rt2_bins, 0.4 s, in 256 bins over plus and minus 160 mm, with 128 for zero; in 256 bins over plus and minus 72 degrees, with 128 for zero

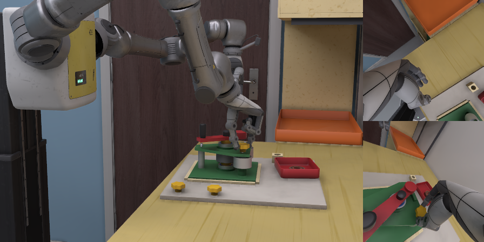R 599 -62 111, 0 3 -100, 76 64 2, 17, tips 14 26 134, 17 68 135, 7 49 68, -11 47 60. L 548 288 188, 0 -71 -71, 0 -71 71, 30, tips 15 -27 135, 26 -74 136, 7 -74 135, -11 -43 71. Base. Camera 676 -1395 411, -18 97 -18, 98 18 0

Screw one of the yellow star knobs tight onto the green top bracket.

0 129 126 128 127 128 63 251 128 128 128 128 129 128 128 128 128 128 128 128 128 128 128 128 128 128 180 128 128 128 128 128 128 128 128 128 128 128 128 128 128 128
